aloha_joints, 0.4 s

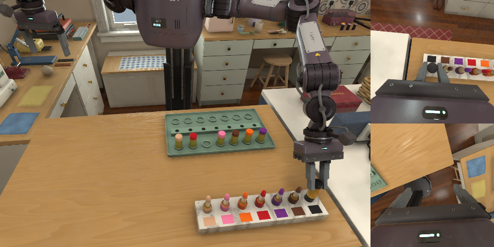R joints -16 140 24 106 -73 45 132, 446 -322 1183, 0 0 -100, 0 -100 0, 110. L joints 101 60 -121 64 -41 0 -64, 666 539 977, 53 17 -83, 30 -96 0, 25. Torso joints 771. Base. Camera 1072 242 1500, -74 -13 -66, -18 98 1
[1.758, 1.043, -2.108, 1.119, -0.723, -0.006, -1.115, 0.22, -0.283, 2.445, 0.425, 1.857, -1.269, 0.784, 2.305, 1.00, 0.771, 0.000, 0.000, 0.000]

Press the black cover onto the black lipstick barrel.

[1.748, 0.973, -2.112, 1.008, -0.791, 0.085, -1.133, 0.01, -0.282, 2.444, 0.425, 1.858, -1.270, 0.784, 2.306, 1.00, 0.771, 0.000, 0.000, 0.000]
